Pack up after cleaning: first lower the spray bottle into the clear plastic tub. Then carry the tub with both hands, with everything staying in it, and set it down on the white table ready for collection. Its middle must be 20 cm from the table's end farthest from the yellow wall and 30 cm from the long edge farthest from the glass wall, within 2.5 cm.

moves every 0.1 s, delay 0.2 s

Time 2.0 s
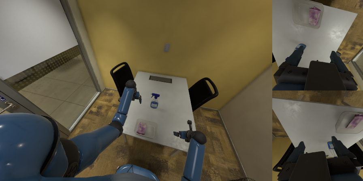C545 R591696320500590543400501499094e553656226 L497669381513599508403511523094e466640306

hold
R499500502500498499500 L499501499500498500500
R498500505501494498500 L499502498501495499500
R497499510503488496500 L498505497501490498500
R495498516504482493500 L497509495501484496500
R493499521505477490500 L496511494502478495500
R491499525506472489500 L494514493503473494500
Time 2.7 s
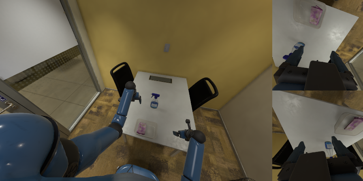C545 R590696323499589545401506486094e554656227 L497671380514598511402513512094e465641304

R491498528507469487500 L493516492503470493500
R491498529508468486500 L493517491502469492500
R490498529509468485500 L494516491502469491500
R490499529509469485500 L494516491503469490500
R490499529509469484500 L494517490502469488500
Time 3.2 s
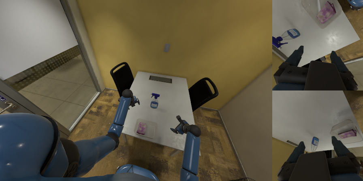C545 R586696338492584554428532439094e557656234 L494679376518595524412526461094e461648291

R491498529510470483500 L494517490502470487500
R491498529511471483500 L493516491502470487500
R490498528512471483466 L493516491501470486460
R490498528512471482500 L494516491501471485460
R490498529513472481500 L494516491501472484460
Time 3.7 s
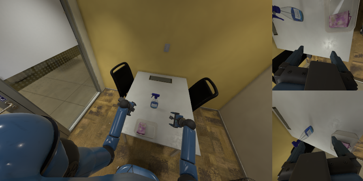C545 R581695355484577562486560422094e560654243 L490688371521590539456545422094e456654275

R491498529513473480500 L493516491501472483500
R491498528514473480500 L493517491501472482460
R490497528515473480500 L493517491501473481460
R491498528515475479500 L493516490500474481473
R491498529515476478500 L494515490500474480500
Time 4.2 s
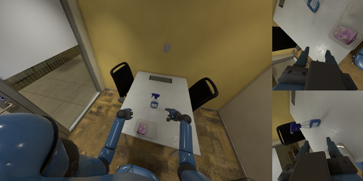C545 R575694371475568569547571448060e563652253 L486698366524581553518550415054e451656260

R491498529516476478500 L494515491500475479500
R491498528516476477500 L493516491500476478500
R490498528517477477500 L493516491500476477500
R490498528517479477500 L494516490500477477500
R491498527517480477500 L494515490500478477500
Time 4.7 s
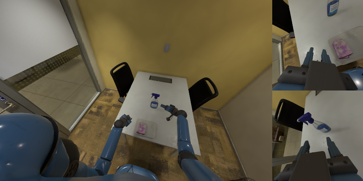C545 R570694387468558575587549499060e566646266 L483707361526571565572531437030e448656247

R492497525516481479500 L494513492500481479500
R493498521514484482500 L495511493500485483500
R495499516511489486500 L496508495499489487500
R497499510508493490500 L498505497500493491500
R499499505504496494500 L499503498500496495500
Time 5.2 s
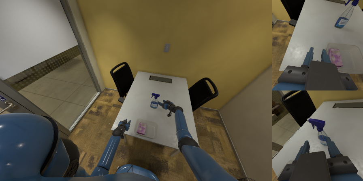C545 R565693401462548579591506540060e569635283 L479714356527561574595495469030e446654238

R499499501501498498500
hold
R500500500
hold
hold
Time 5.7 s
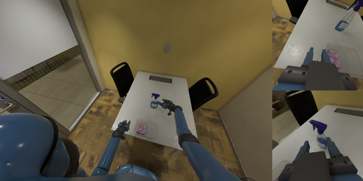C545 R565692403461547579590500544060e569634285 L479715356527560575596491473030e446654238

hold
hold
R500499499e499508497 Le499504498
Re499513495 L500499500e499507497
R500499500e499514495 Le499509497
Re499514495 Le499509497
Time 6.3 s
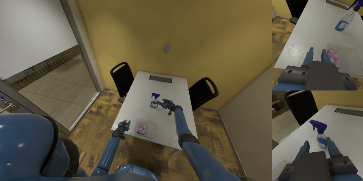C545 R565691403461547579590500544060e569634284 L479713356527560575596491473030e445654237

Re499517495 Le499511496
Re499519495 Le499513496
Re499520495 L500499500e499515496
Re499521495 Le499516496
Re499522495 Le499517496
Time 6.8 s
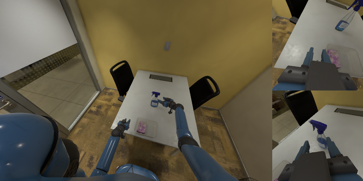C545 R565684403461547579590500544060e568637281 L479706356527560575596491473030e445654236

Re499522496 L500499500e499518497
Re499522497 Le499519497
Re500522498 Le499520498
Re500522498 Le499520498
Re500521499 Le499520499
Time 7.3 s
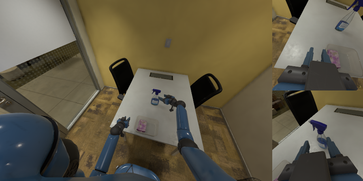C545 R565674403461547579590500544060e567637279 L479696356527560575596491473030e445652234

Re500520500 Le500520499
Re500520500 Le500520500
Re500520501 Le500520501
Re500519501 Le500521501
Re501519502 Le500521502
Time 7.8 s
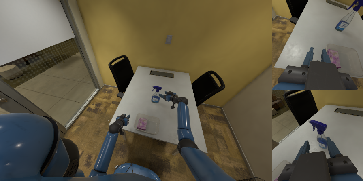C545 R565663403461547579590500544060e567637279 L479685356527560575596491473030e445652234

Re501519502 Le500521502
Re501518503 Le500521503
Re501518503 Le501521503
Re501517503 Le501521504
Re501517504 L500500500e501521505
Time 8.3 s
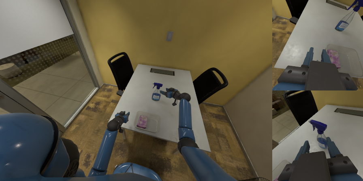C545 R565650403461547579590500544060e568638280 L479673356527560575596491473030e445654235

R500500500e501514503 L500500500e501518505
Re501511503 Le501514504
Re501508502 Le500511503
Re501507502 Le500509502
hold
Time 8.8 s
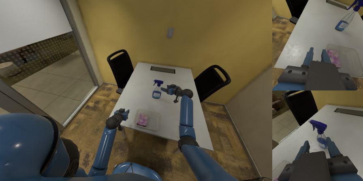C545 R565642403461547579590500544060e568636282 L479665356527560575596491473030e445654237

Re500503501 L500501500e500504501
Le500503501
L500500500
R500500500
hold
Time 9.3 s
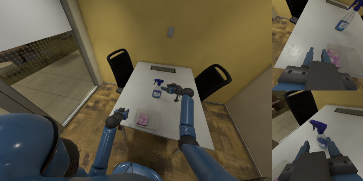C545 R565640403461547579590500544060e568636282 L479662356527560575596491473030e446654238

hold
R500501501
R499504505
R498508510
R496514518
R494520526500499500500
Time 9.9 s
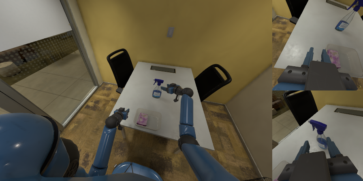C545 R565641404461547579590500544060e568635283 L479662356527560575596491473030e446654239

R493522531
R492521532
R491517528
R490512523500500500492
R491507517
